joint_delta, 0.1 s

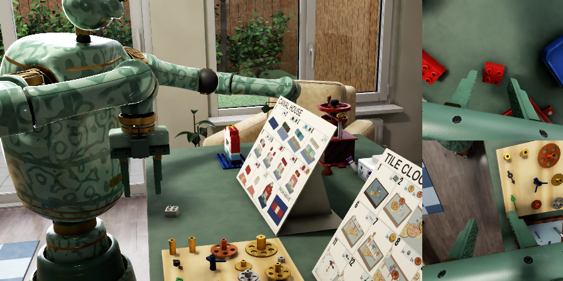R joints 109 70 -89 121 -123 118 72, 421 -319 210, -2 0 -100, 86 50 -1, 48. L joints 68 60 -56 60 106 -104 4, 531 547 47, -1 1 -100, 43 90 0, 48. Torso joints 254. Base. Camera 870 -1111 560, -34 90 -27, 94 34 -4

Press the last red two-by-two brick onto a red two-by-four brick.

L485491502486482531480500 B500500500
